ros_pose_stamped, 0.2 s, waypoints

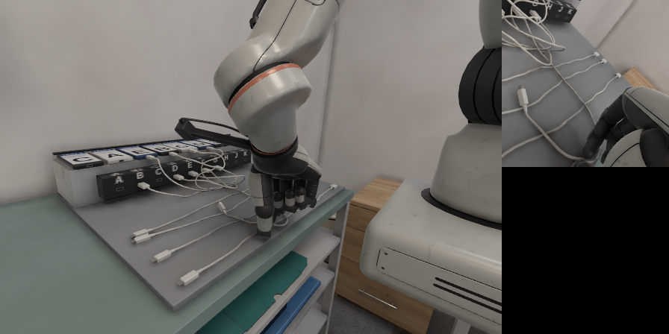R 355 137 18, 0 -7 -100, 33 -94 7, 0, tips 24 53 154, 26 80 156, 9 62 98, -14 58 87, -30 57 79. Base. Camera 123 486 254, 62 -74 -27, -76 -65 5
pose: {position: {x: 0.3546, y: 0.1366, z: 0.0179}, orientation: {x: 0.985, y: 0.167, z: -0.004, w: 0.034}}
gripper: {position: 0.0000}
thumb: {thumb_x: 0.0244, thumb_y: 0.0530, thumb_z: 0.1544}
index: {index_x: 0.0261, index_y: 0.0802, index_z: 0.1558}
middle: {middle_x: 0.0093, middle_y: 0.0615, middle_z: 0.0982}
ring: {ring_x: -0.0139, ring_y: 0.0576, ring_z: 0.0874}
little: {little_x: -0.0304, little_y: 0.0572, little_z: 0.0792}
base: {forward: 0.0000, left: 0.0000, turn_left: 0.000}

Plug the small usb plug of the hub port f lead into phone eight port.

pose: {position: {x: 0.3543, y: 0.1364, z: 0.0182}, orientation: {x: 0.985, y: 0.166, z: -0.004, w: 0.034}}
gripper: {position: 0.0096}
thumb: {thumb_x: 0.0244, thumb_y: 0.0450, thumb_z: 0.1549}
index: {index_x: 0.0245, index_y: 0.0886, index_z: 0.1566}
middle: {middle_x: 0.0093, middle_y: 0.0616, middle_z: 0.1014}
ring: {ring_x: -0.0139, ring_y: 0.0574, ring_z: 0.0903}
little: {little_x: -0.0297, little_y: 0.0553, little_z: 0.0843}
base: {forward: 0.0001, left: 0.0000, turn_left: 0.000}
